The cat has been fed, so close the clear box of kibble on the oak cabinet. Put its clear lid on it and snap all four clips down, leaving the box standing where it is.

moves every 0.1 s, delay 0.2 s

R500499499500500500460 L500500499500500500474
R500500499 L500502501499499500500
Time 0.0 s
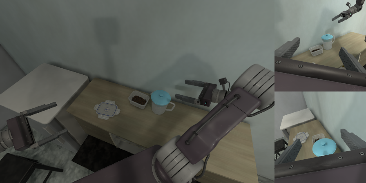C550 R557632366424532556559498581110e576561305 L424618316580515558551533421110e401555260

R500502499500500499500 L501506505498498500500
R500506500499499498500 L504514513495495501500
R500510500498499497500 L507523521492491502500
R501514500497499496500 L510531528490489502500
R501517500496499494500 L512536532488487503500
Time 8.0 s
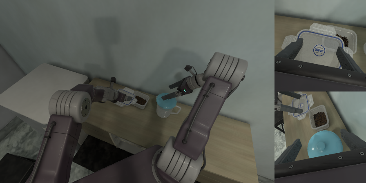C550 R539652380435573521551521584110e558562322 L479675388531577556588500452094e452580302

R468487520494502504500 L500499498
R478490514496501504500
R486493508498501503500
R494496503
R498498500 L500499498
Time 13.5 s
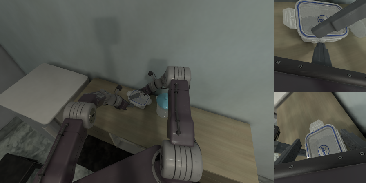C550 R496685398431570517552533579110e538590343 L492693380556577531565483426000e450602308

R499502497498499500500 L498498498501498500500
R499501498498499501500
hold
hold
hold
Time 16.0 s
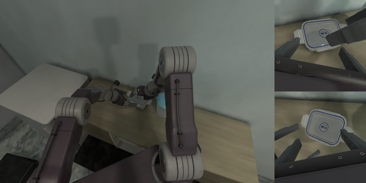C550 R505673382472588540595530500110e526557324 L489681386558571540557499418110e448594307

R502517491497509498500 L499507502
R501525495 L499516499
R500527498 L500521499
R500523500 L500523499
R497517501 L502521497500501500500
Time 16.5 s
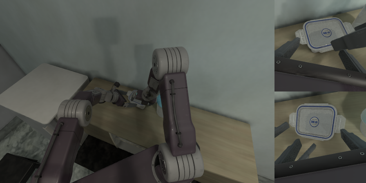C550 R506681379481590539595527486110e523560327 L489686387558570541557502418110e447598308

R494513502 L505516495
R488507504501498502500 L510508492500503499500
R484503506502496504500 L515503489499506499500
R482500508503495505500 L518501487499508498500
R480499509504494506500 L520501486498509498500
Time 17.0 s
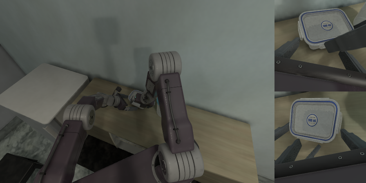C550 R503689381479590539595527487110e521568333 L491694387559570540555502416110e448607309

R479499510504494507500 L520501485
hold
R482499510 L519501484
R486499509505495506500 L516501486499508498500
R494499505503498503500 L509502490499504498500
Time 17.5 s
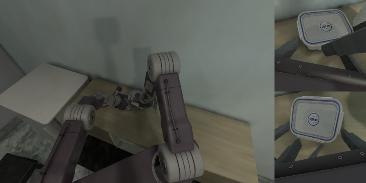C550 R502689380480591537595527487110e520568332 L491694387558570541556503417110e449606309

R501500501502500501500 L503501494499501499500
R502500500502499501500 L501500495
L500500496499503499500
hold
hold
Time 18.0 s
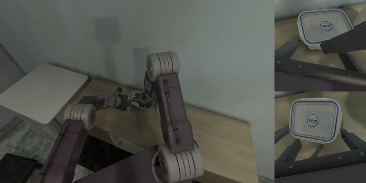C550 R503689381482590539596526485110e520568332 L491694387558570542557503418110e449605309

L501500497
R501498498 L499498498
R505495496 L496495500
R506488495 L494486502500500500500
R504478496500501500500 L495474501
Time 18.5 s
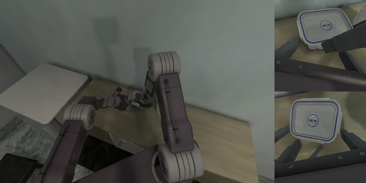C550 R504688380481590539595526486110e521567332 L491694386559570541556502417110e448606309

R501470497 L495465498
R499465497500500500500 L493462496
R499465498 L490465495
R500469499 L487470495
R500473499 L486473495
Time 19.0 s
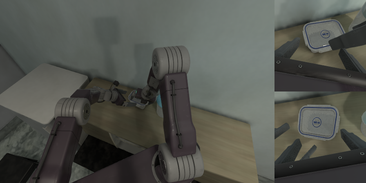C550 R505673379480590539595527486110e523556323 L487678387558570542556502417110e446592307

R499473499 L485474495
R499470498 L484472494
R500468498 L483469493
R501472498 L485473494
R501480498 L489481495
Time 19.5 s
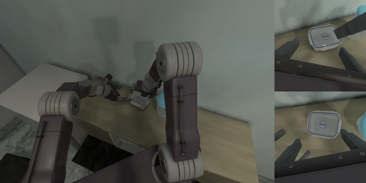C550 R505658379480590539595527486110e525548312 L479663384558570542556502417110e442580303

R500489498 L494490497
hold
hold
hold
L500499498
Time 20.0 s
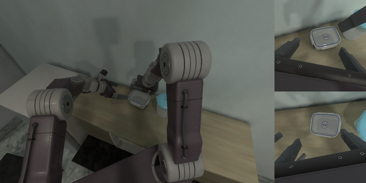C550 R505653379480590539595527486110e525545309 L476658383558570541556502417110e440576301

hold
hold
hold
hold
hold
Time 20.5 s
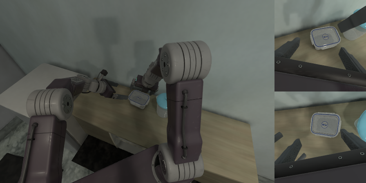C550 R505653379480590539595527486110e525545309 L477658383558570541556502417110e440576301

R500499499
hold
hold
hold
hold
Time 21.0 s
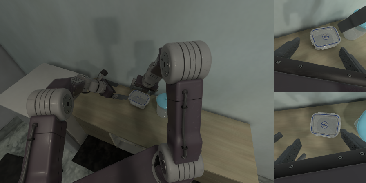C550 R505653380480590539595527486110e525545309 L477658383558570541556502417110e440576301

hold
hold
hold
hold
hold
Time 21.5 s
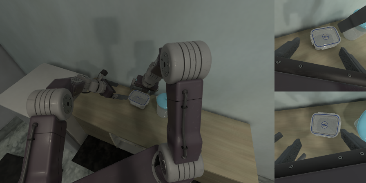C550 R505653380480590539595527486110e525545309 L477658383558570541556502417110e440576301

done
